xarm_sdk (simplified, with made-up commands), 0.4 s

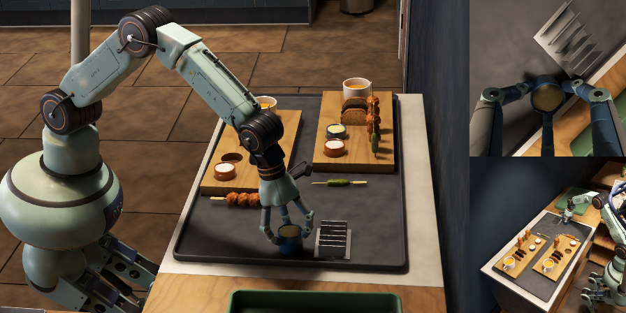R 548 -269 852, 22 -6 -97, 25 -96 12, 52, tips 0 -34 146, 29 17 146, -30 17 146. Base. Camera 717 -1623 1837, -18 85 -50, 98 16 -7
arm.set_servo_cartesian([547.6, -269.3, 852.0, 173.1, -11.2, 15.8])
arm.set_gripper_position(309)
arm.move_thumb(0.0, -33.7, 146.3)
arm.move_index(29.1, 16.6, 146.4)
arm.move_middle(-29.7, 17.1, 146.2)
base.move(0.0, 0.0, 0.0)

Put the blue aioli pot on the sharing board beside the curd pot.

arm.set_servo_cartesian([547.7, -269.3, 866.0, 173.1, -11.3, 15.8])
arm.set_gripper_position(219)
arm.move_thumb(0.0, -25.8, 144.2)
arm.move_index(18.7, 11.2, 143.4)
arm.move_middle(-20.3, 11.8, 143.3)
base.move(0.1, 0.0, 0.0)
